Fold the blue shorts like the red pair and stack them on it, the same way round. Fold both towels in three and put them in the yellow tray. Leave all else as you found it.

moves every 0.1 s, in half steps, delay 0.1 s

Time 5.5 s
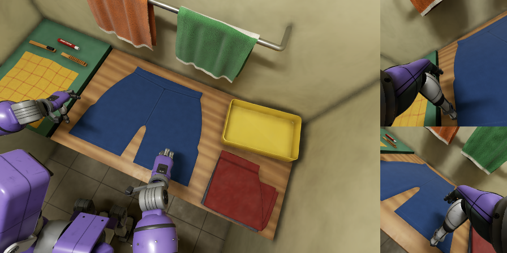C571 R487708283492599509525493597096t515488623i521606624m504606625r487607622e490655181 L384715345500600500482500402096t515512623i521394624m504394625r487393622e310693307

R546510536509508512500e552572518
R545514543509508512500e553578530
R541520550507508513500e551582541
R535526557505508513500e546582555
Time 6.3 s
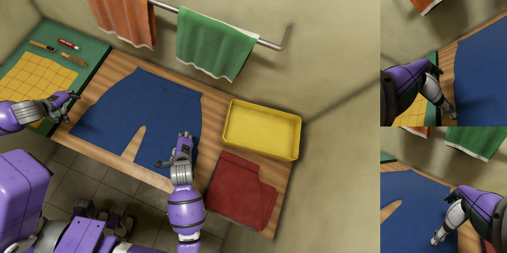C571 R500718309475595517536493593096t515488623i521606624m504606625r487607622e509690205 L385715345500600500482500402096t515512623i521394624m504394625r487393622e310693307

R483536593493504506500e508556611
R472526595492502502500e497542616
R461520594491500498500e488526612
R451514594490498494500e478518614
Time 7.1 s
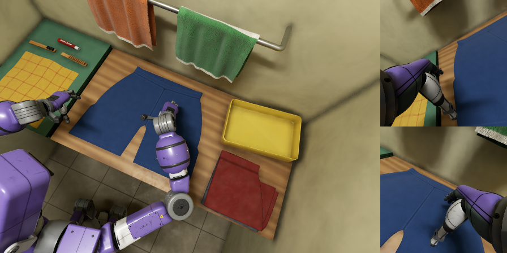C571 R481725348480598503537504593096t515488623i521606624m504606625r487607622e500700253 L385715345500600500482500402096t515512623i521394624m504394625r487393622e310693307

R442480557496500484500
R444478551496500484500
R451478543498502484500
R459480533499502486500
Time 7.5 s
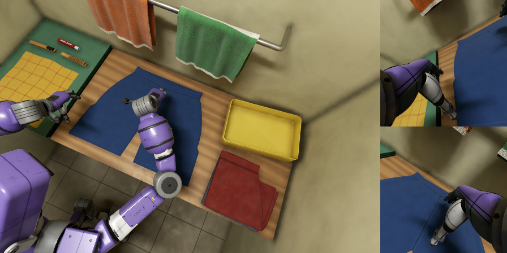C571 R469721359491600500538503592096t515488623i521606624m504606625r487607622e489696268 L384715345500600500482500402096t515512623i521394624m504394625r487393622e310693307

R463480525499502488500
R472484519500502490500
R481488513500500492500
R489492507e492484508
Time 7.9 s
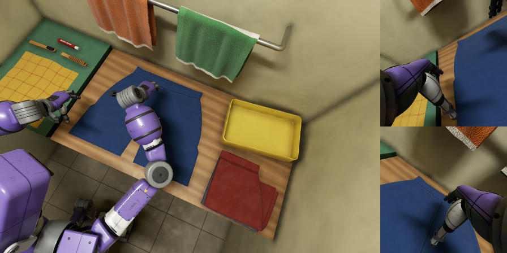C571 R463717363500600500539500592096t515488623i521606624m504606625r487607622e483693275 L384715345500600500482500402096t515512623i521394624m504394625r487393622e310693307

Re500488500
hold
hold
hold
hold
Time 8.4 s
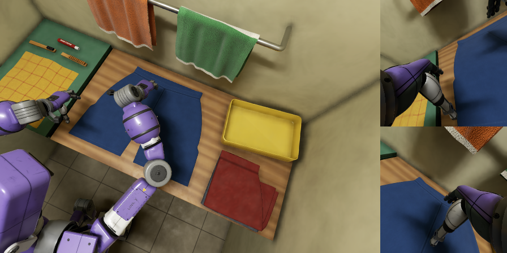C571 R463717363500600500539500592096t515488623i521606624m504606625r487607622e483691275 L385715345500600500482500402096t515512623i521394624m504394625r487393622e310693307

B503503500
B508509500
B513517500
B518523500
B522528499
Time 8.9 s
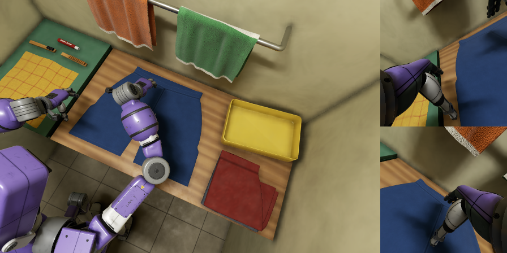C571 R459717368500600500539500592096t515488623i521606624m504606625r487607622e477691281 L381715350500600500482500402096t515512623i521394624m504394625r487393622e305693314

R499500502 B525530499
B527533499
B526532500
B525531500
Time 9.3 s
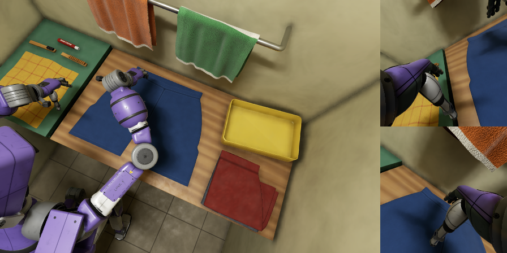C571 R447717382500600500539500592096t515488623i521606624m504606625r487607622e466691295 L369716364500600500481500402096t515512623i521394624m504394625r487393622e293693328

B522527500
B519523499
B514518499
B508511500
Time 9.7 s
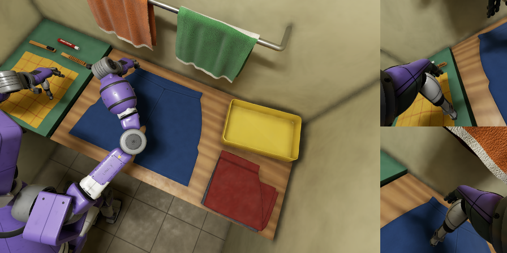C571 R438717393500600500539500592096t515488623i521606624m504606625r487607622e457691305 L360716376500600499481499402096t515512623i521394624m504394625r487393622e285693338

hold
hold
hold
hold
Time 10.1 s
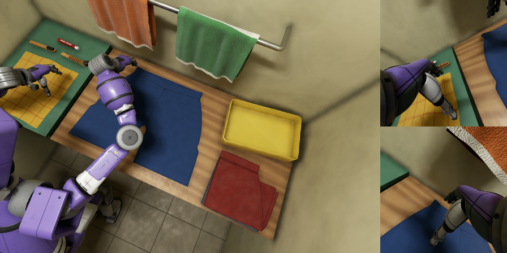C571 R437716394500600500539500592096t515488623i521606624m504606625r487607622e456691306 L358715377500600500481500402096t515512623i521394624m504394625r487393622e284693339

hold
hold
hold
R501502506t500503501i500497501m500497500r500497500 L507500488500502500500t500497501i500503501m500503500r500503500
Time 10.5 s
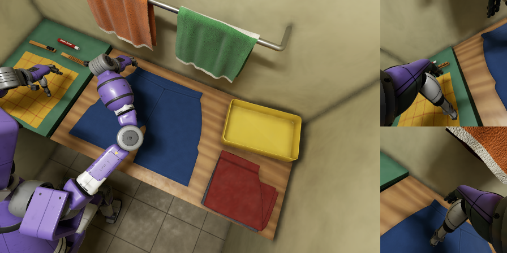C571 R436717395500600500539500592096t515488623i521606624m504606625r487607622e456691306 L358715377500600500481500402096t515512623i521394624m504394625r487393622e284693339

R503504512t500508501i500492501m500491500r500491500 L514502474500504500500t500492501i500508501m500509500r500509500
R504506516t500512501i500489501m500488500r500488500 L519502467500504500500t500488501i500511501m500512500r500512500
R504508517t500512500i500488500m500488500r500488500 L522504462500506500500t500488500i500512500m500512500r500512500
R504510517t500511500i500489500m500488500r500488500 L523506459500508500500t500489500i500511500m500512500r500512500
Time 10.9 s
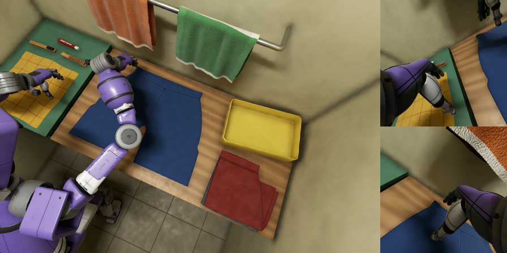C571 R437718398500600500539500592078t515500624i521593626m504594625r488594622e454691308 L362716370500600500478500403079t515500624i521407626m504406625r488406622e286693340

R505512519t500511500i500489500m500488500r500489500 L525510457500508500500t500489500i500511500m500512500r500511500
R505514521t500511500i500495500m500497500r500494500 L524512455500506500500t500489500i500505500m500503500r500506500
R505516519t500502500i500499500m500499500r500499500 L524514455498508500500t500498500i500501500m500501500r500501500
R505520519t500503500i500498500m500498500r500498500 L524518455498508500500t500497500i500502500m500502500r500502500
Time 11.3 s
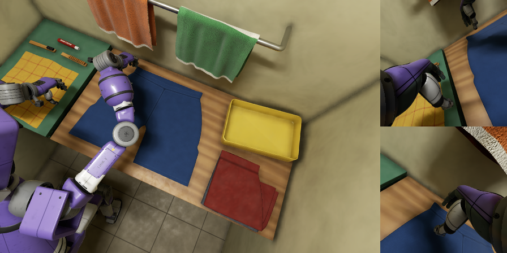C571 R438721402500600500539500592058t515512624i521584626m504586625r488584622e451692310 L368718360500600500472500404058t515488624i521416626m504414625r488415622e289695341

R505522519t501516498i500490499m500493499 L522520456500508500500t501484498i500510499m500507499
R505524519t500501500i500499500m500498500 L523522457500510500500t500499500i500501500m500502500e513504503
R505524519t500496500i500502500 L521524458500510500500t499504500i500498500
R504524517i500504500 L517524461500508500500i500496500
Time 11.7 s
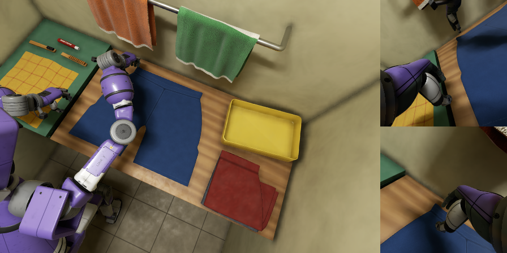C571 R439726407500600500539500592052t515515624i521581625m504582625r488583622e448694312 L373723351500600500466500406052t515485624i521419625m504418625r488417622e293696342

R504526516 L514526464498508500500t500504500
R504526516 L512528466498508500500
R503526514 L513528468500508500500
R503526512 L510532473500506500500
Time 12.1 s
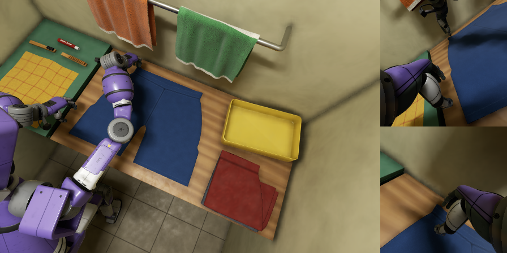C571 R440732410500600500539500592056t515512624i521582625m504583625r488583622e445696314 L376729343500600500460500408056t515489624i521418625m504417625r488417622e296700342

R502528510 L507536478500506500500
R502530508 L505536480500506500500
R503528505 L506536482500504500500
R501524506 L504532485500504498500
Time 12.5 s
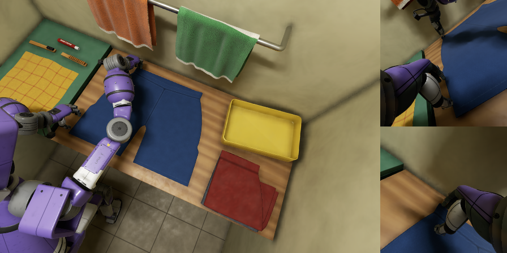C571 R440738412500600500539500592056t515512624i521582625m504583625r488583622e443699315 L377737338500600500456500410056t515489624i521418625m504417625r488417622e297705342

R501522506 L503528487500504500500
R501512504 L501516494500502500500
R500504500
hold
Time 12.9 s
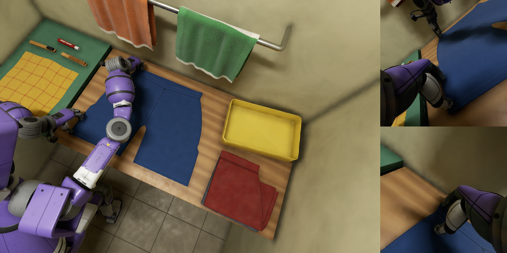C571 R441741412500600500539500592056t515512624i521582625m504583625r488583622e442700315 L378741337500600500455500411056t515489624i521418625m504417625r488417622e297707341

hold
R500502500 L500500500
R500508500 L500508500
R500514500 L500514500
R500516500 L500516500
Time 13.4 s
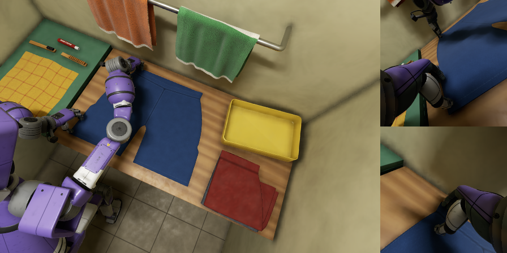C571 R441742412500600500539500592056t515512624i521582625m504583625r488583622e442701315 L378742337500600500455500411056t515489624i521418625m504417625r488417622e297708341

R500516500 L500516500
R500514500 L500514500
R500512500 L500510500
R500508500 L500508500
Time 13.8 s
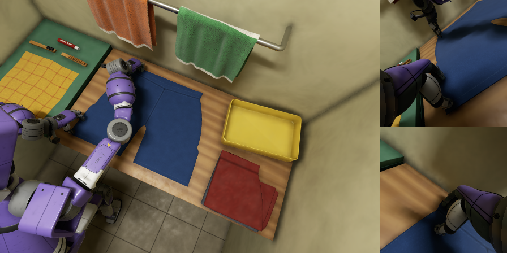C571 R441745412500600500539500592056t515512624i521582625m504583625r488583622e442703315 L378745337500600500455500411056t515489624i521418625m504417625r488417622e296710341

R500508500 L500508500
L500508500
R500508500
Rm500500501
hold
R500510500 L500506500
Lm500501500
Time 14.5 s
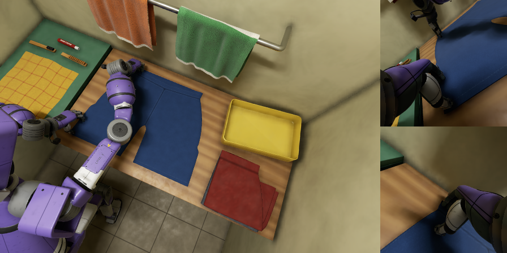C571 R441746413500600501539499592056t515511624i521582625m504582625r488583622e442703315 L378746336500600500455500411056t515489624i521418625m504418625r488417622e296711340

hold
R500508500
Ri500500501 Li500500501
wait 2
R500508498t500505500i500495500m500495500r500495500 L500506502t500495500i500504499m500505500r500505500
R499510496 L501506504
R497510495t500505500m500495500r500495500 L501506506i500505500m500505500r500505500
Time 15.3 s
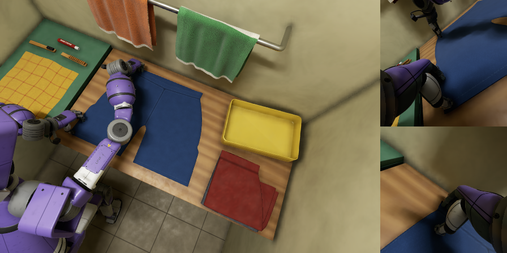C571 R441745412500600501539499592051t515514624i521579626m504580625r488579622e443703315 L378746337500600501455501411052t515487624i521420625m504421625r488421622e296711340

R496508493t500505500i500494499m500495500r500495500 L503506505t500495500i500505500m500505500r500505500
R498508492i500494499m500495500r500495500 L503506505i500505500m500505500r500505500
R498510492t500504500i500494500m500495500r500495500 L503506505t500496500i500505500m500505500r500505500
R498510492t500504500m500495500r500495500 L501506506t501495500i500505500m500505500r500505500
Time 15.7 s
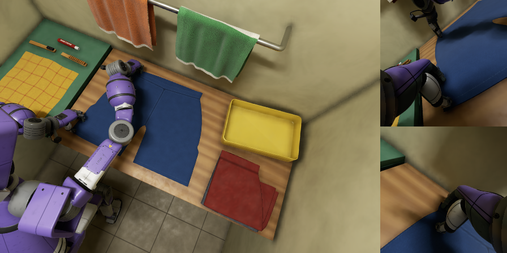C571 R440746411500600501539499592041t515519624i521573625m504575625r488573622e444703314 L379746338500600500455500411044t514485624i521425625m504425625r488427622e297711341

R498510492t500504500i500496500m500495500r500495500 L501506506i500505500m500505500r500505500
R498510492t500504500i500494500m500495500r500495500 L503506505t501495500i500505500m500505500r500505500
R496510493t500504500m500495500r500495500 L503506505t500495500i500505500m500505500r500505500
R496510493t500504500i500495500m500495500r500495500 L503506505t500495500i500505500m500505500r500505500
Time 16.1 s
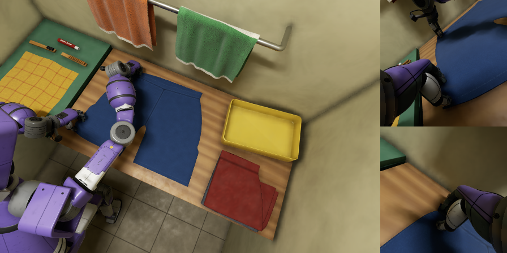C571 R439745410500600501539499592030t515523624i521568626m504569625r488567622e446704313 L379746339500600500455500411035t515481624i521431625m504431625r488433622e297711341

R499510494t500504500i500494500m500495500r500495500 L501506506t500495500i500505500m500505500r500505500
R498510492t500504500i500494500m500495500r500495500 L501508506t500495500i500505500m500505500r500505500
R498510492t500504500i500494500m500495500r500494500 L503506505t500494500i500505500m500505500r500505500
R498510492t500504500i500494500m500495500r500494500 L503506505t500494500i500505500m500505500r500505500
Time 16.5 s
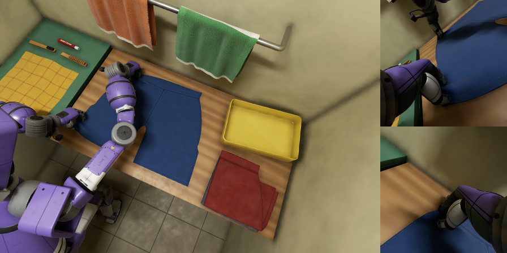C571 R439745409500600501539499592020t515528624i521562626m504564625r488560622e447704312 L380746340500600500455500411026t515476625i521436626m504436626r488440622e297710341

R498510492t500504500i500494500m500495500r500494500 L503508505t500494500i500506500m500506500r500505500
R498510492t500504500i500494500m500495500r500494500 L503506505t500494500i500506500m500506500r500505500
R499510494t500504500i500493499m500495500r500494500 L501506506t500493500i500506500m500506500r500505500
R499510494t500505500i500493499m500495500r500494499 L501508504t501493500i500506500m500506500r500505500
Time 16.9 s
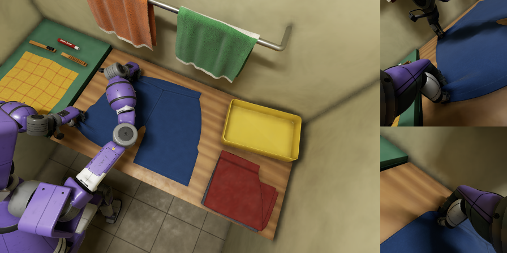C571 R438745407500600501539499592008t514532624i521555626m504557625r487552622e448705311 L380746342500600500455501411011t515469625i521443626m504444626r488447622e297710341

R499510496t500505500i500493499m500495500r500494499 L500508502t500493500i500506500m500506500r500506500
Rt501506500m500495500 Lt500493499i500507499m500506499r500506500
Rt501507500i500494499m500494500 Lt500492499i500507498m500507499
Rt501502499i500498499m500494499 Lt500495499i500504499m500502499
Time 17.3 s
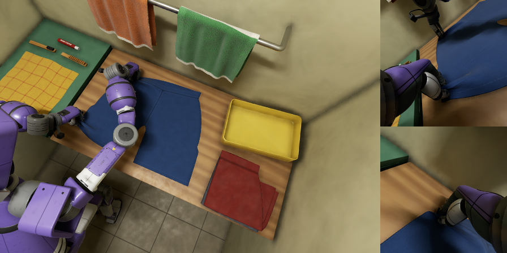C571 R438745407500600501539499592004t514534626i521552626m504554626r487548622e448705311 L381746342500600501455501411004t515467625i521448626m504448626r488453622e297710341

L498506500t502481494i499510496m500506497
R500510500t502520494i499489496m501494497 Lt504467486i498519492m501510495
Rt504535486i498483492m501491495 Lt506458478i498524488m501514493
Rt506545477i497477488m501488493
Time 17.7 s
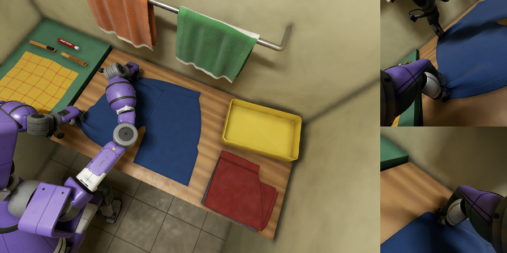C571 R438745407500600500539500592001t514534625i521549625m504552626r487548621e448704311 L381746342500600500455501411001t515465625i521449626m505448626r488453622e297710341

L500508500i497524488
R502508500
hold
Lt505459478
R502504500 L500502500
R502498500500500498500 L500492498
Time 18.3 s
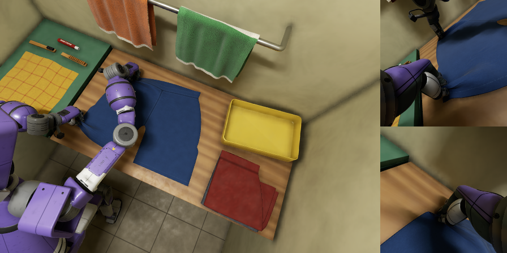C571 R438745407500600500539500592000t514536625i522550626m501551625r487548621e448704311 L380746342500600500455501411001t516464625i522449626m507448626r488453622e297710341

R502490500501500498500t506542478 L501482498
R502480500504500499500 L502474500
R502474500504500499500 L504468499
R503474497503500497500 L503466497
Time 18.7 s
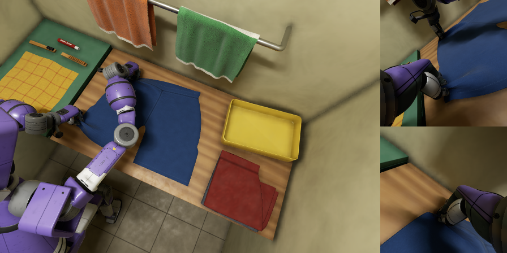C571 R438742407501600502539498592000t515536625i522550626m502550625r487548621e449703311 L381741342500600500455500411001t516464625i522449626m507448626r488453622e299708341

R503474497506502499500 L505464497498502500500
R503474497506502501500 L507464496
R506474499506502501500 L507462496
R508474498509502502500 L509462496500502502500
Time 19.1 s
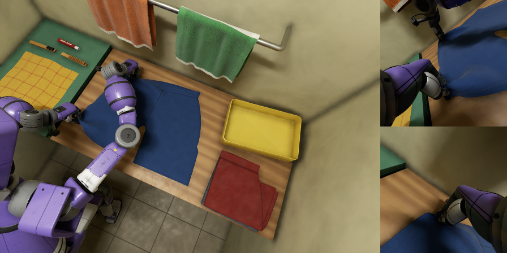C571 R439737406502600506540494592000t515536625i522550626m502550625r487547621e452702309 L382733341500600499454499411001t516464625i522449626m507448626r488453622e301703342

R509474496509502502500 L513462495500504502500e514464507
R511474493509504502500 L515462492500504500500e512450505
R511474493509504502500 L514462490500504500500e513452503
R513476495509502504500 L518464489e519466502
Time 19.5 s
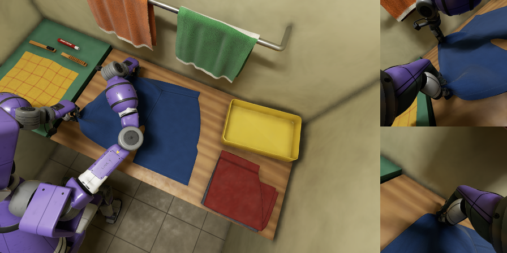C571 R441731405500599513542488590000t515537625i522551626m502550625r487547621e455702307 L385725340499600500452500412001t516464625i522449626m507448626r488453622e305694344

R513480495509502504500 L520466489500502500500e520464499
R515482494509502502500 L520470489500504500500e516458498
R513484495509502502500 L518472488e516458496
R515484494507504502500 L518474488e518472498
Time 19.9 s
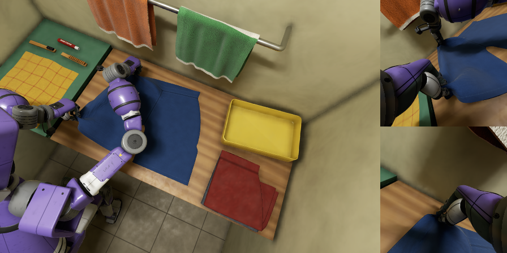C571 R444726404498598519544483588000t515537625i522551626m502550625r487547621e459701303 L389718337499600500450500414001t516464625i522449626m507448626r488453622e309686343

R513486495506502501500 L518476489500502498500e518482498
R511490495506502501500 L514482490
R508492498 L511484493500502500500
hold
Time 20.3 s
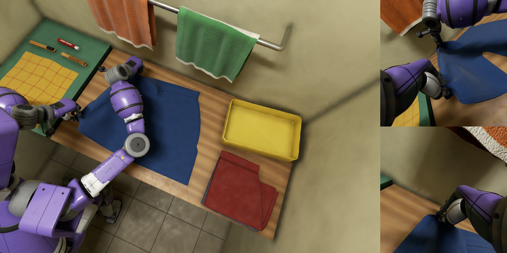C571 R447723403497597524546480587000t514537625i522551626m502550625r487547621e461701301 L393713335500600500449500414001t516464625i522449626m507448626r488453622e313682343

hold
R500500500
hold
hold
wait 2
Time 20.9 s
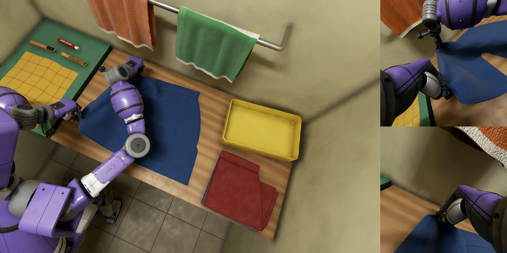C571 R447723403497597524546480587000t514537625i522551626m502550625r487547621e461701301 L393712335500600500448500414001t516464625i522449626m507448626r488453622e313682343

R505494497504502501500 L504496499498502500500
R513488493506504501500 L511492495498504500500
R518482489508504500500 L517488494500506500500e512486497
R518480488509504502500 L517486494500506500500e509478496
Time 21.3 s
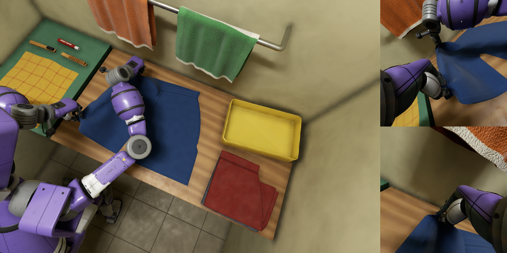C571 R449721402497596528548476585000t514537625i522551626m502550625r487547621e463701299 L395711335499600499446499416000t516464625i522449626m507448626r488453622e314681342

R519478487511506502500 L518484491500506500500e507472496
R519476487511506502500 L520484491500508500500e511474493
R521476485511506502500 L521482493500508498500e515484494
R521476485511506502500 L520482491500506498500e516490496
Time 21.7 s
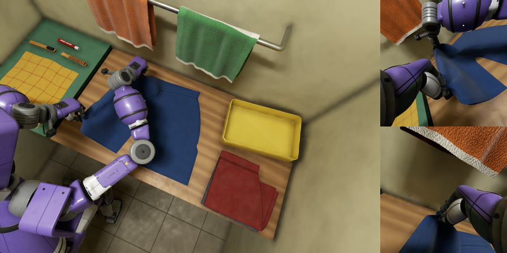C571 R454715399498593537552470580000t514537625i522551626m502550625r487547621e467701294 L400707333500600499441499419000t516464625i522449626m507448626r488453622e317676341

R519478487511506502500 L520484491500506500500e516490496
R518480488510506500500 L517486494500508500500
R516482490508506500500 L515488494
R513484493506504501500 L511490495500504500500
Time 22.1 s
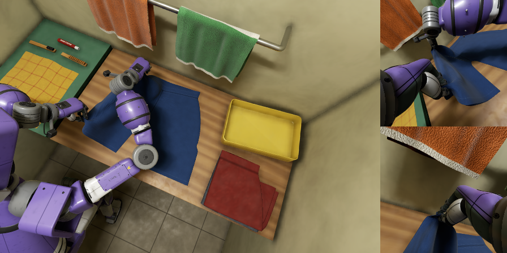C571 R458711397499590543555465575000t514537625i522551626m502550625r487547621e470701290 L404704331500600499438499422000t516464625i522449626m507448626r488453622e320674340

R507490494 L508494498
hold
hold
hold
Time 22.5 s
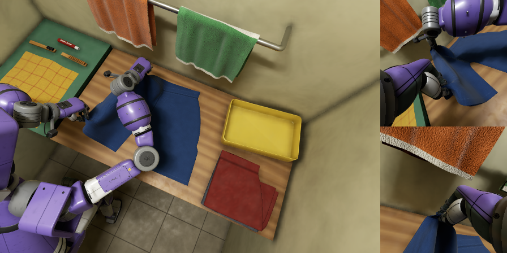C571 R459710396499590544556464575000t514537625i522551626m502550625r487547621e470701289 L405704331499600499437499422000t516464625i522449626m507448626r488453622e321674340

hold
hold
hold
hold
